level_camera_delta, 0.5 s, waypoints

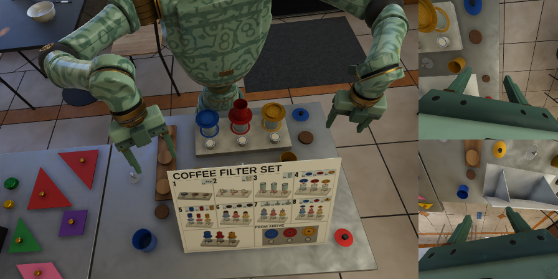R -174 526 270, 16 93 -33, 91 -1 42, 76. L 328 641 414, 0 100 1, 97 1 -24, 72. Base. Camera 838, -8 85 52, 100 9 0

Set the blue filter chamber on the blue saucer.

R444559429499500500500 L500500500 B500500500
